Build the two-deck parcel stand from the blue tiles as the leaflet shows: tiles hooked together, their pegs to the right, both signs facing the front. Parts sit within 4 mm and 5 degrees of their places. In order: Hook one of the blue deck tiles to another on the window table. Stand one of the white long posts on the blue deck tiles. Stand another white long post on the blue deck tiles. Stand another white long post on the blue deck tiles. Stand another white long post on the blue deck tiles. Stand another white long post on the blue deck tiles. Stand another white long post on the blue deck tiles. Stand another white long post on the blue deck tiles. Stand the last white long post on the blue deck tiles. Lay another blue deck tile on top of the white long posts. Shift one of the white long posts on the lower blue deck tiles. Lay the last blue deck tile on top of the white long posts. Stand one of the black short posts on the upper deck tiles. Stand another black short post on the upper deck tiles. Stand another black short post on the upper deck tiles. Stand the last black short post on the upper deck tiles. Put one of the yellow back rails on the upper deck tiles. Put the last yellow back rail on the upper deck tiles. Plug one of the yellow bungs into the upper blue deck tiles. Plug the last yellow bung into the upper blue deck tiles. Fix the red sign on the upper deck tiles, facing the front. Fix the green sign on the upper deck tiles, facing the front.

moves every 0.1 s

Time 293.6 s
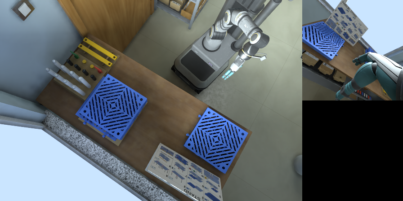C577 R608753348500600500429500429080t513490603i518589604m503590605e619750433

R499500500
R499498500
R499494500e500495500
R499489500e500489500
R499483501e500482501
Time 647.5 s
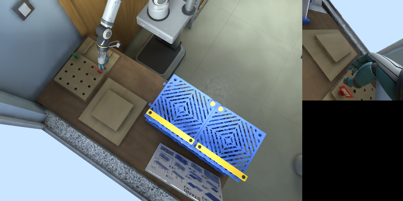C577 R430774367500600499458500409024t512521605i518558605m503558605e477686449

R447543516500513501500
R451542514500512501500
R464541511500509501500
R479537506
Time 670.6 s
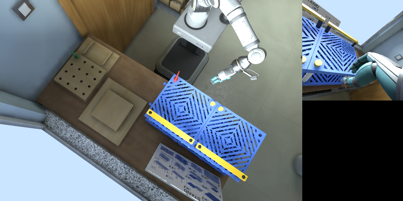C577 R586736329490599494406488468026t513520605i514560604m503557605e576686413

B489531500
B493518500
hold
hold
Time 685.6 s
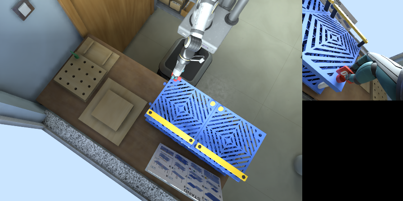C577 R535752341500600500440500420001t512531605i517544604m503546606e572677433

Rt500499500i500501500m500501500
Rt500499500
Rt500498500i499502500m500502501
Rt500498500i499503500m500503500
Rt500495500i500507500m500508500
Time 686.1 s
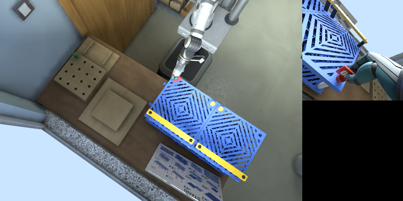C577 R535752341500600500440500420007t512528605i516547605m503548606e572677433

Rt501492500i501510501m500510500
Rt501494500m500508500
Ri501506501
hold
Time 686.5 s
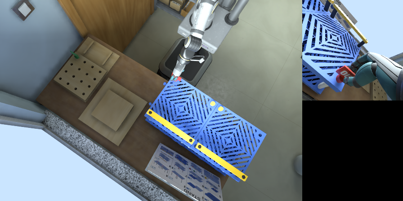C577 R535752341500600500440500420023t513522605i517557606m503557606e572677433

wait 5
R499498500
R499491500
R499482500
R500473500
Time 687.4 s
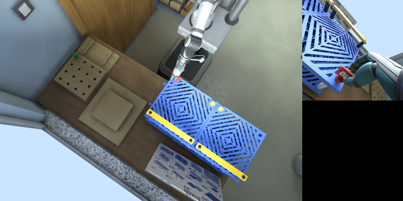C577 R534749341500600500440500420023t513521605i517557606m503557606e573677434

R500469500500499499500
R500471500
R499477500
R499487500500500500500
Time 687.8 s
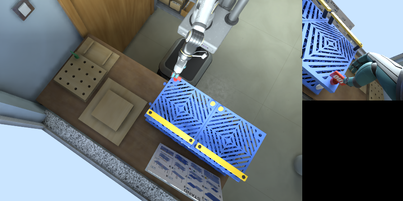C577 R535739341500600500441500420023t513521605i517557606m503557606e574676436

R499493500
hold
hold
hold
B500499500
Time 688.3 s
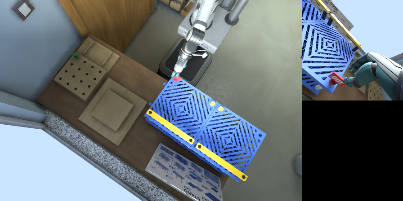C577 R535738341500600500440500420023t513521605i517557606m503557606e575676436

B502494500
B506484500
B510472500
B514461500
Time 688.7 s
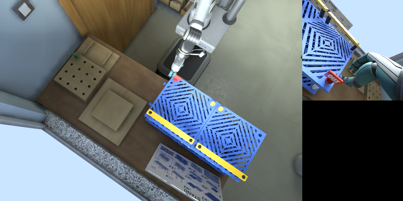C577 R531738342500600500441500420023t513521605i517557606m503557606e569676438

B517451500
B520444500
B522438500
B524435500
